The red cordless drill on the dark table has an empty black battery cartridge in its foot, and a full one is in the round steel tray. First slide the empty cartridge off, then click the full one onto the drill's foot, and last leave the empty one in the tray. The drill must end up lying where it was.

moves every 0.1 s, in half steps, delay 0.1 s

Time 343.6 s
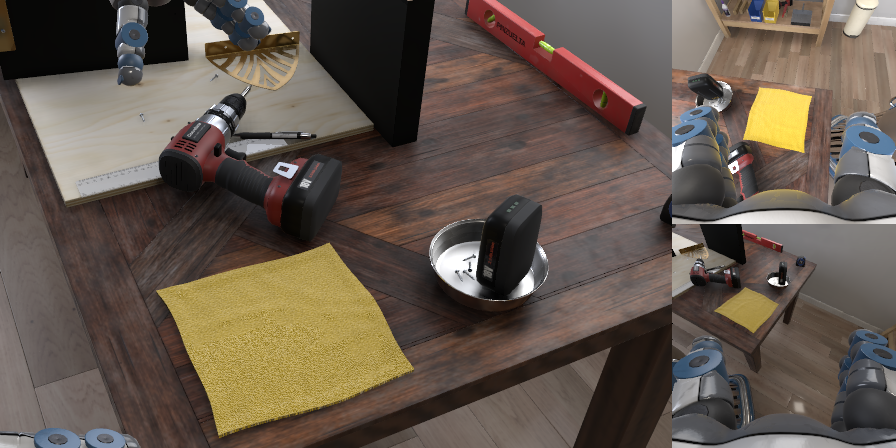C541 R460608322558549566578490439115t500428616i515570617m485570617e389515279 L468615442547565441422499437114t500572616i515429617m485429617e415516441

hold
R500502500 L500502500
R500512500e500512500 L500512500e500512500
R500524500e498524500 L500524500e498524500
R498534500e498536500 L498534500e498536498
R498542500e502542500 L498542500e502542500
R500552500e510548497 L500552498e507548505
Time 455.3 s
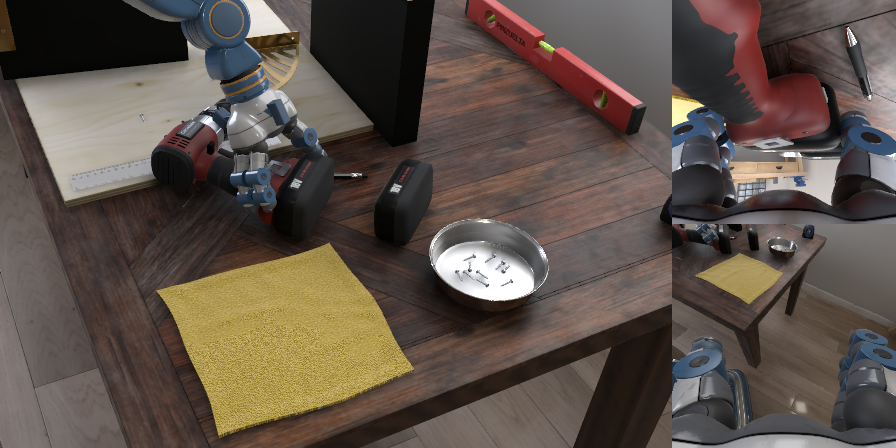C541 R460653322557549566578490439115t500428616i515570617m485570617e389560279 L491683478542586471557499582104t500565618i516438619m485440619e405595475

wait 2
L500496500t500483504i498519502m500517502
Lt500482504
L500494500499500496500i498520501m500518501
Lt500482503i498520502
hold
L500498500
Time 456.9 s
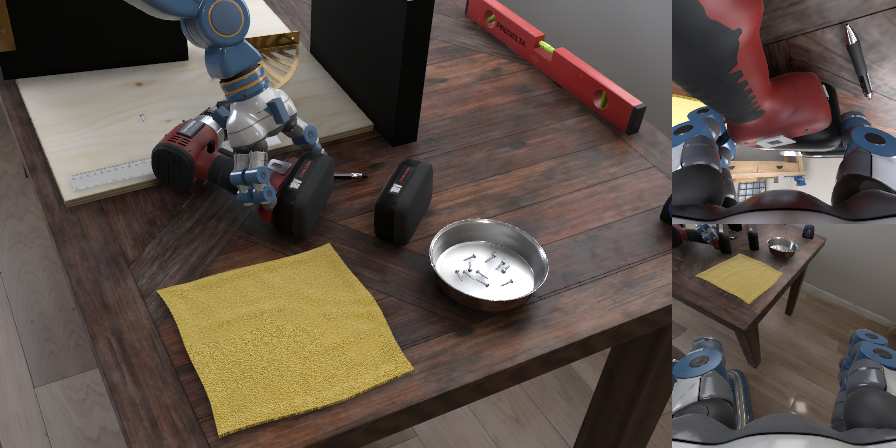C541 R459653322558549566578490439115t500428616i515570617m485570617e389560279 L491683478542586471558499582103t500565617i515439619m485441619e405595475

L500510500503500506500m501506501
Lt500494502i498509501
L500506498
Li500509501m503506501
hold
L500504498t500497501i500504501m501503501
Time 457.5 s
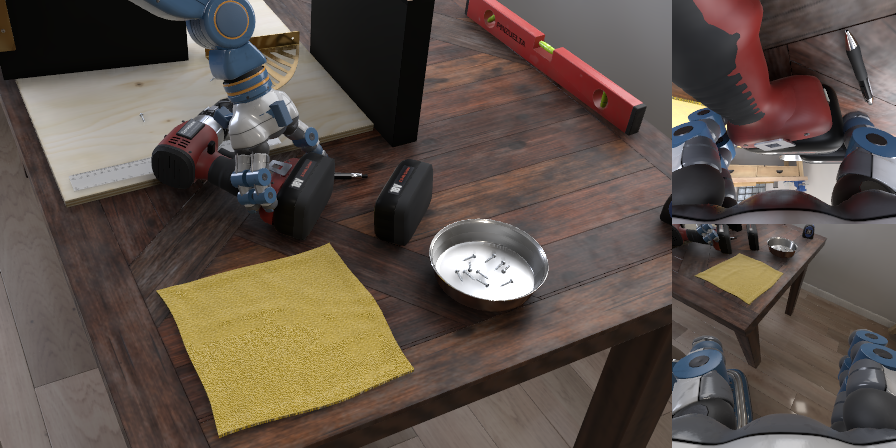C541 R460653322558549566578490439115t500428616i515570617m485570617e389560279 L491684479540587472558501582105t500568617i514439619m484441618e407595475

L500504498502500500500t500499500i499500500m499500500
Lt500501500i500499500m500499500
Lt500501500i500498500m500499500
Lt500501501i500498501m500499501
Lt500501501i500498501m500498501
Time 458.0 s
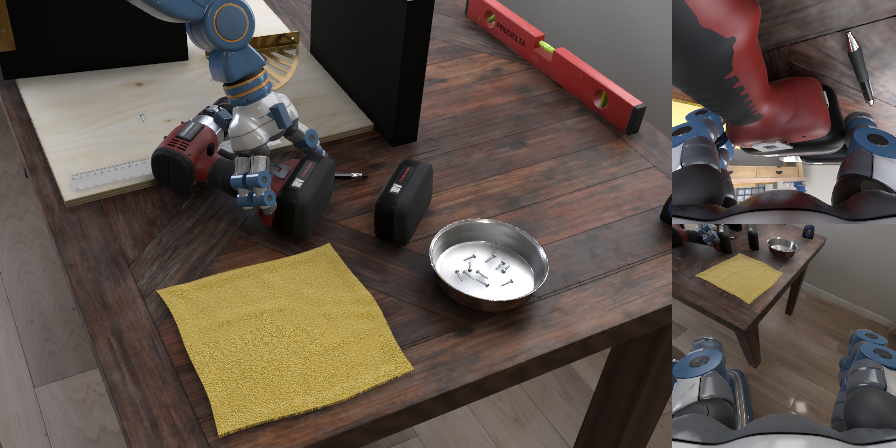C541 R460653322558549566578490439115t500428616i515570617m485570617e389560279 L491685478540587472557500582110t500570616i514436618m483438618e407595474

Li500498501m500497501
hold
Lm500499500
Lt500498501m500501500
L498496500
L494488503
L491478505t500498501
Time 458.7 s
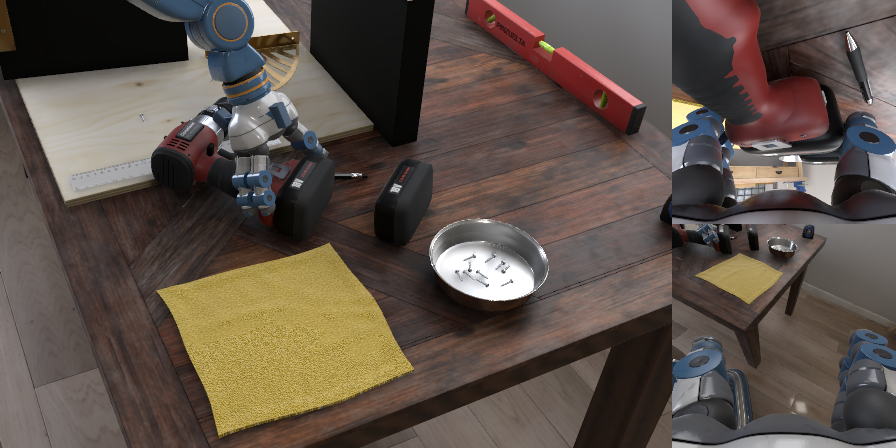C541 R460653322557549566578490439115t500428616i515570617m485570617e389560279 L491684479540587473557500582114t500571616i514434619m483436619e407595474

L485468510
L485468510500500502500t500501500i500498499m501496499
L489476508i501497499m501495499
L493484505t500502499i501496499m501494499
L497492505i501497499m501496499
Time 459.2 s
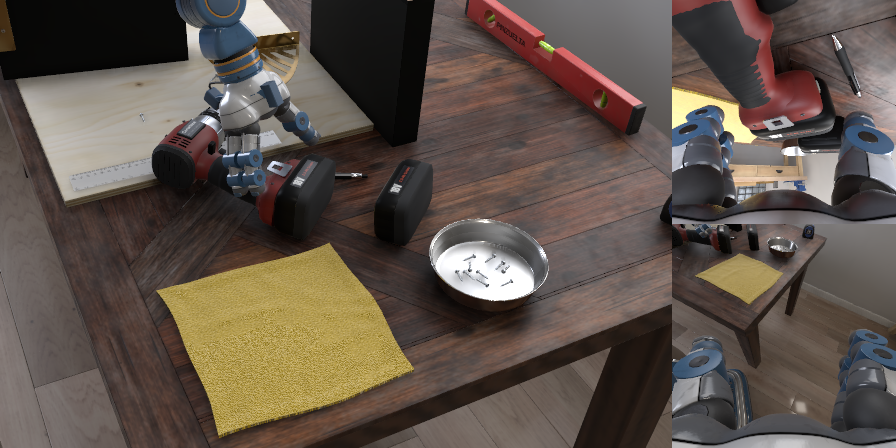C541 R460653322557549566578490439115t500428616i515570617m485570617e389560279 L487677480539588473557500582114t500571616i514433619m484434618e404590473

L498496502
hold
hold
hold
L502510500508500501500
L506518499514502502500
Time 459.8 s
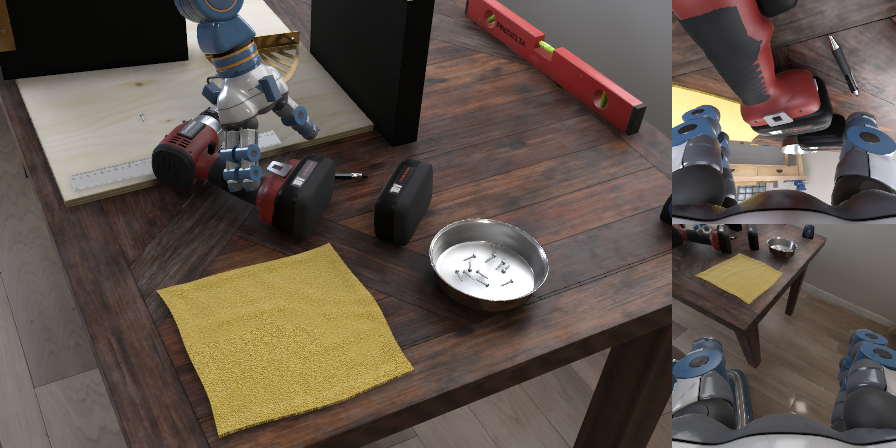C541 R460653322557549566578490439115t500428616i515570617m485570617e389560279 L487676481539588473558500582114t500572616i515430618m484430618e403589472

L512522496517502504500
L512526496515502504500
L509524495510500501500
L507520495506500499500
L507518493
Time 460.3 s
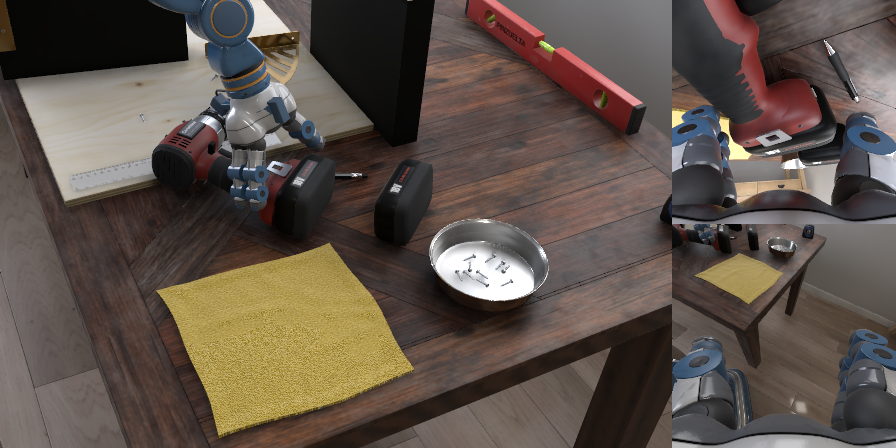C541 R460653322558549566578490439115t500428616i515570617m485570617e389560279 L490682480537591483559491581114t500572616i515430618m484430618e409588470

L505518493
L505514495
L504512497
hold
L502506498500500502500
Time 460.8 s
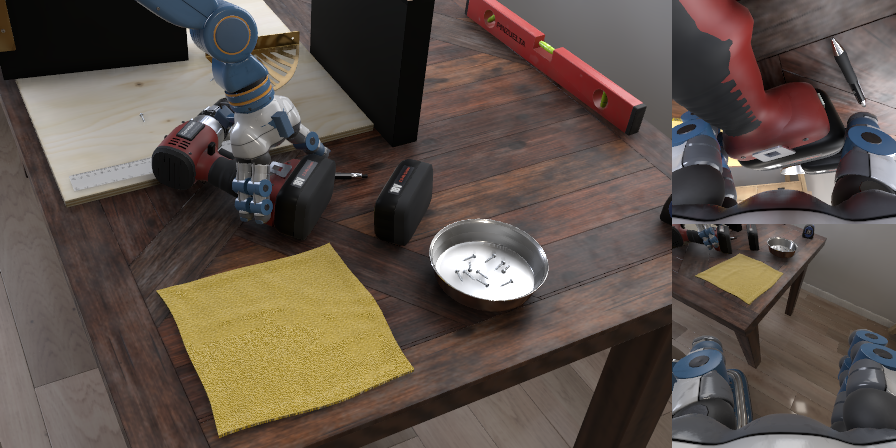C541 R459653322558549566578490439115t500428616i515570617m485570617e389560279 L491686479537592485559490580114t500573615i515429618m484429617e411590471

Lt500498501
hold
Lt500497502i500501500m500502501
Lt500494503i500504501m500505502
Lt500490505i500507503m500508504
Lt500487505i500509503m500511504
L501504496i500508503
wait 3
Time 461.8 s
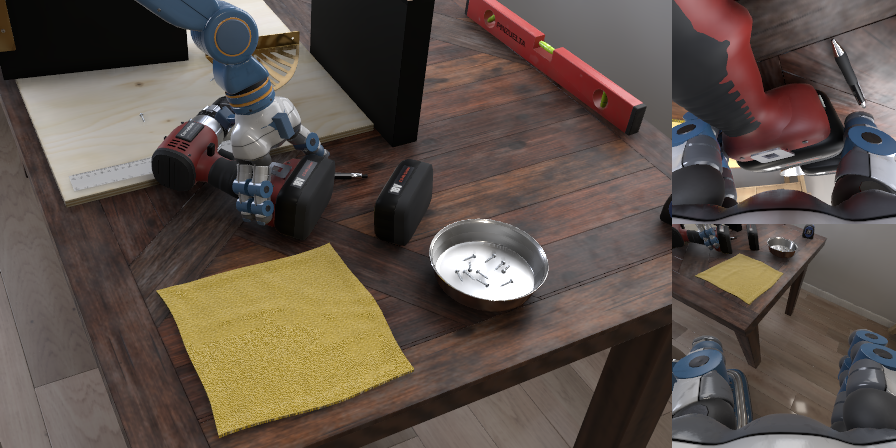C541 R459653322558549566578490439115t500428616i515570617m485570617e389560279 L491686479537592485558490581114t500570616i515432618m485431618e412590471

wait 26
Lm500509503
hold
hold
hold
hold
hold
hold
hold
hold
hold
Lt500490504
hold
hold
hold
hold
hold
hold
L502506498500500500500
L502506498502500498500
L502506498504502497500
L502508498504502499500
hold
hold
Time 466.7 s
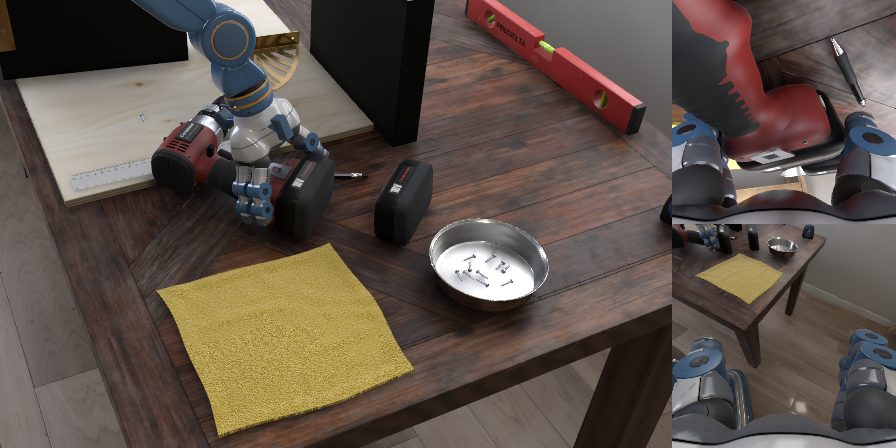C541 R459653322558549566578490439115t500428616i515570617m485570617e389560279 L491686479538592487559487580114t500571616i515432618m484431618e412589470

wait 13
Li501507502
hold
hold
hold
Li501506503m500509504
hold
hold
Lt500490504m500511504
Li501508503
hold
hold
Lt500490504
hold
hold
hold
hold
hold
hold
hold
hold
hold
hold
hold
Lt500485505i501512503m500514504
Lt500477507i501519505m500521506
Lt500476507
Lt500476506m500521505
Lt500476506
hold
Li501518504
hold
Lt500477506
hold
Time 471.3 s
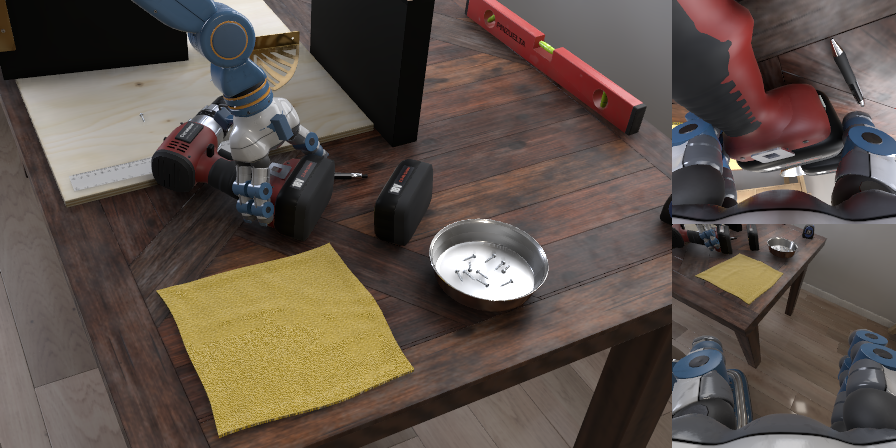C541 R459653322558549566578490439115t500428616i515570617m485570617e389560279 L491686479538592488558487580112t500569617i515435619m484433619e412589470

hold
Li501517504
hold
hold
Lm501519505
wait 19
Lm501520505
hold
hold
hold
hold
hold
hold
hold
hold
hold
hold
hold
hold
hold
hold
hold
hold
hold
hold
L504508497
hold
L504506497
hold
Li501517504m500520505
hold
hold
hold
hold
hold
hold
hold
hold
hold
Lt500477506
hold
hold
hold
hold
hold
hold
hold
hold
hold
hold
hold
hold
hold
hold
L502504498t500476506i500518504m499521505
Lm499522505
L504502499t500475506
L504500497m500522505
hold
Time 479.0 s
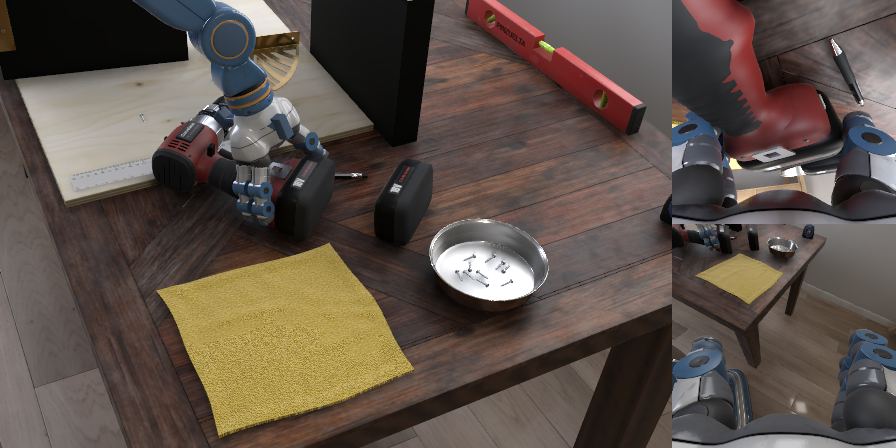C541 R459653322558549566578490439115t500428616i515570617m485570617e389560279 L491686479537592487558487580112t500569617i515435619m484434619e412589470

L502500498i501518504
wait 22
Lm499522505
hold
L502498500
L502496500
L502494498i500519504
L502492498t500476506
hold
L502492500i500518504
hold
hold
hold
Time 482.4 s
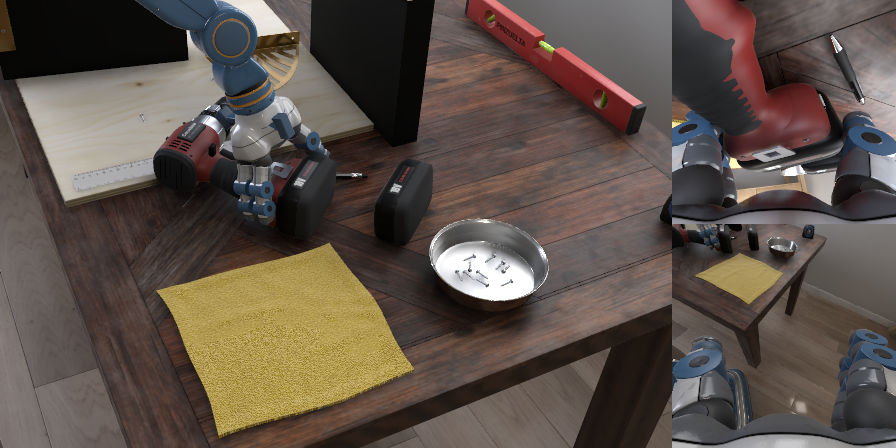C541 R460653322557549566578490439115t500428616i515570617m485570617e389560279 L491686479537592487558488580112t500569617i515435619m485434619e412588470

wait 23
L500492500t500475506i500519504m499523505
L500490500
L500490500
L498492500
L498496500
L498500498i501519504
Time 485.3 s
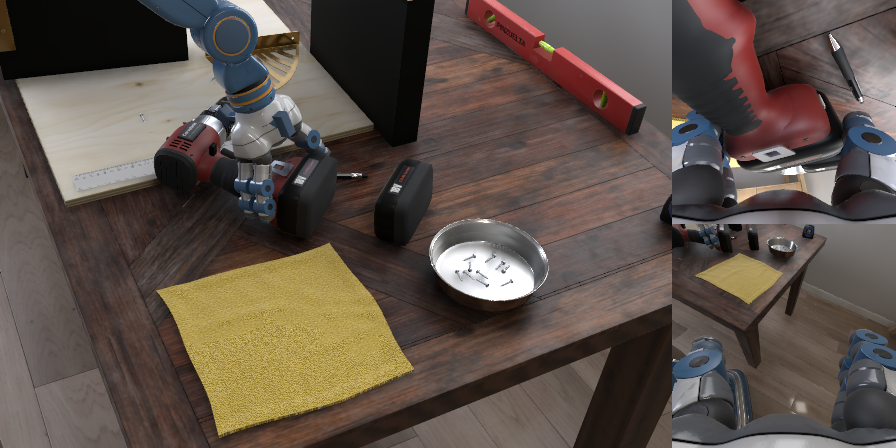C541 R460653322557549566578490439115t500428616i515570617m485570617e389560279 L491685479537592487558488580112t500569617i515435619m484434619e411588470

L498502498
L498502500
Lt500475506
L498500500
hold
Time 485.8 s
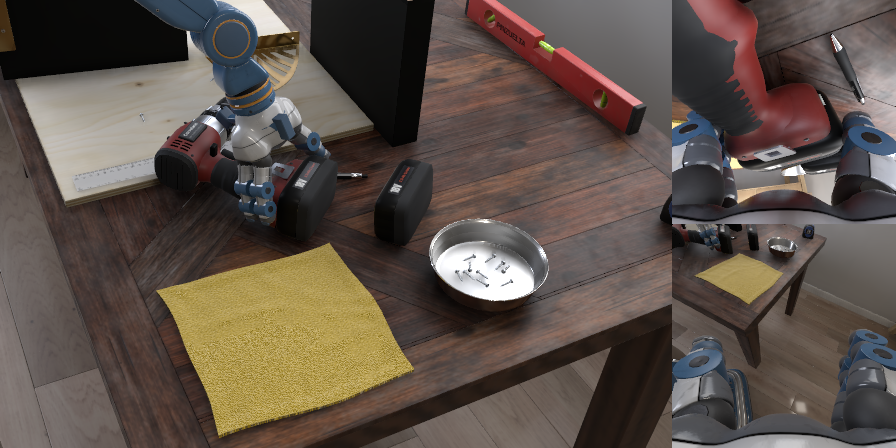C541 R460653322558549566578490439115t500428616i515570617m485570617e389560279 L491686478537592487559487580111t500569617i515436619m484434619e412589470

hold
L498502500m500521504
hold
L498504500
Lm500520504
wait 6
Lt500478506i501516504m501516504
Lt500491503i501507502m500507502
Lt500501500i500500501m500500501
L496498503i500499500m500500501
L493492505
L491482509m500502501
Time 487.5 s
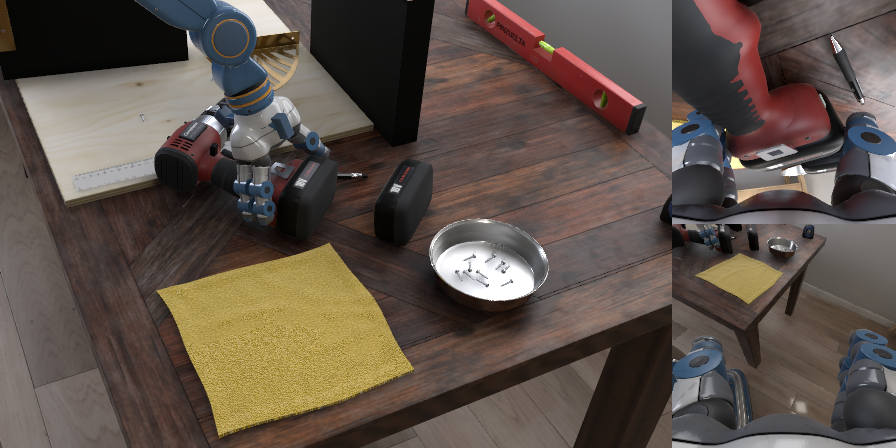C541 R460653322557549566578490439115t500428616i515570617m485570617e389560279 L491685479537592487559487580114t500572616i514434619m483432619e412588470

L491474509498500500500i501502501
L491470509490500501500m501503500
L491470507484498502500m500502500
L493474505482498501500t500501500i500498499m501498499
L496480503484500500500i500496498m501495498
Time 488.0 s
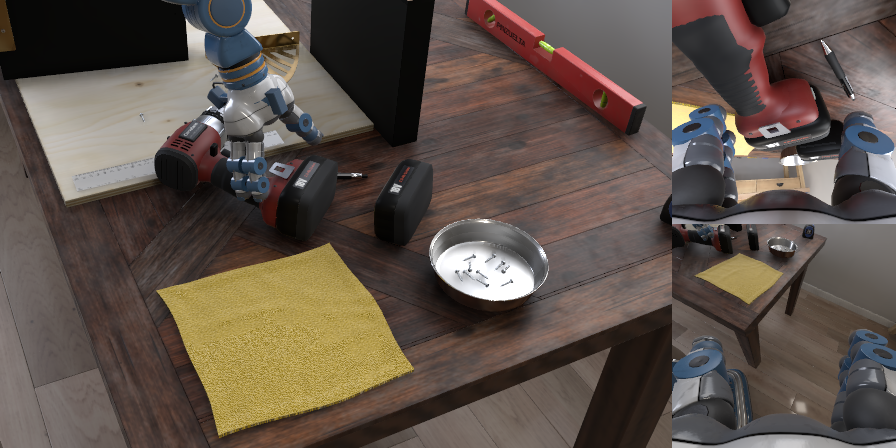C541 R460653322557549566578490439115t500428616i515570617m485570617e389560279 L488678481536591481558494581112t500570617i515435620m484436620e407587470

L498488500488500502500t500501499i500495498m501495498
L500494500i500496498m500496498
Lm500497499
Li500498499
Lt500501500
hold
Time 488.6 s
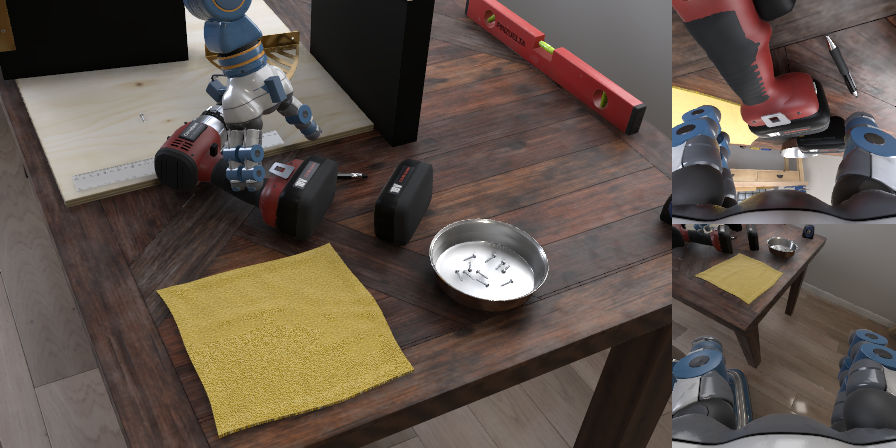C541 R460653322557549566578490439115t500428616i515570617m485570617e389560279 L488676481536590474558500582114t500571616i515430618m485430617e406589471

L498498500
hold
hold
L502500498500492502500
L503502494500484502500
L505500489501476504500
